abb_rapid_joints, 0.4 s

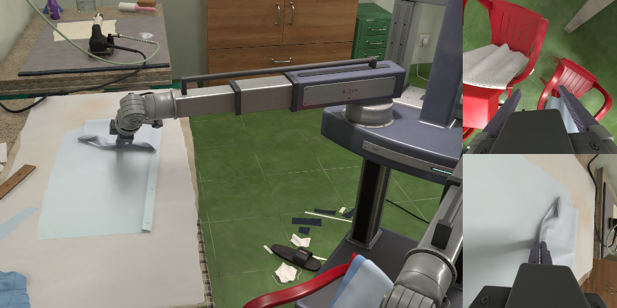R joints 39 135 135 -40 -79 8, 511 -740 828, -25 -62 -75, -60 -51 62, 2. L joints 0 155 188 0 -90 0, 793 169 769, 0 0 -100, 0 -100 0, 80. Torso joints 518. Camera 1287 225 1537, -69 -50 -53, -58 81 0
T_ROB_R: MoveAbsJ [39.2,134.8,134.7,-40.3,-78.5,8.2], vmax, fine, tool0;
T_ROB_R: g_MoveTo 2.0;
T_ROB_L: MoveAbsJ [0.0,155.2,187.7,0.0,-90.0,0.0], vmax, fine, tool0;
T_ROB_L: g_MoveTo 80.0;
Set_torso [517.6];

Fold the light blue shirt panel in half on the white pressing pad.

T_ROB_R: MoveAbsJ [31.2,144.8,144.8,-40.8,-82.4,14.4], vmax, fine, tool0;
T_ROB_R: g_MoveTo 0.0;
